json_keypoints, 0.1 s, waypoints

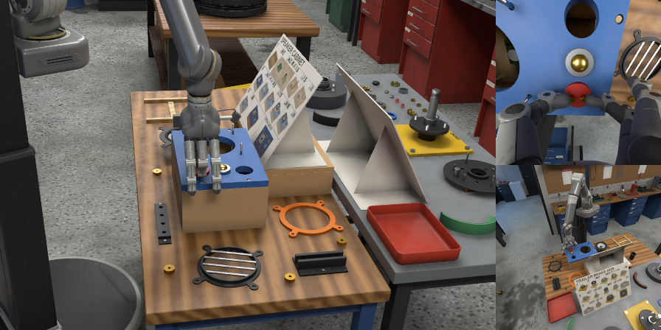R 244 -502 953, 0 -2 -100, -46 -89 2, 22, tips 0 -25 155, 30 96 176, 0 21 158, -30 97 175. Base. Camera -520 -1633 1694, 56 68 -47, 79 -61 5
{"arm": {"points": [244.6, -499.1, 1073.2, 253.9, -483.3, 952.7, 234.6, -520.8, 953.7], "thumb": [0.0, -24.6, 155.5], "index": [30.3, 95.5, 175.9], "middle": [0.0, 20.9, 158.2], "ring": [-30.3, 97.1, 175.3]}, "base": [0.0, 0.0, 0.000]}

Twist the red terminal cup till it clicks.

{"arm": {"points": [245.6, -499.2, 1055.7, 250.5, -489.4, 935.3, 237.9, -514.2, 936.0], "thumb": [0.0, -1.2, 143.3], "index": [30.3, 94.8, 176.7], "middle": [0.0, -17.3, 132.9], "ring": [-30.3, 94.1, 176.3]}}
